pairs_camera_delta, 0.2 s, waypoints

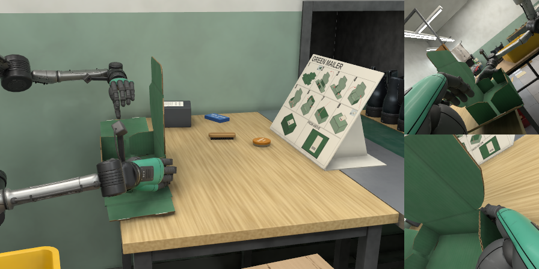R -151 75 1147, -35 0 94, 94 2 35, 96, tips 23 -24 117, 21 119 116, 4 117 118, -12 118 115, -28 111 98. L -263 -81 1462, 18 91 -38, -21 41 89, 67, tips 15 -6 124, 21 -88 125, 4 -88 125, -12 -88 122, -27 -89 109. Base. Camera 1211, 0 -96 -29

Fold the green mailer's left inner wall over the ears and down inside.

R: position x=-1 y=+4 z=+1 rotation rx=+0.3 ry=+0.2 rz=-0.5 thumb thumb_x=-8 thumb_y=+2 thumb_z=+1 index index_x=-1 index_y=-1 index_z=+0 middle middle_x=+0 middle_y=+0 middle_z=+0 ring ring_x=+0 ring_y=-1 ring_z=+0 little little_x=+0 little_y=+0 little_z=+0 | L: position x=-7 y=+2 z=+29 rotation rx=+3.9 ry=-1.7 rz=+0.8 grip=-1 thumb thumb_x=+0 thumb_y=+0 thumb_z=+0 index index_x=+0 index_y=+0 index_z=+0 middle middle_x=+0 middle_y=+0 middle_z=+0 ring ring_x=+0 ring_y=+0 ring_z=+0 little little_x=+0 little_y=-2 little_z=-1 | base forward=+0 left=+0 turn_left=+0.0
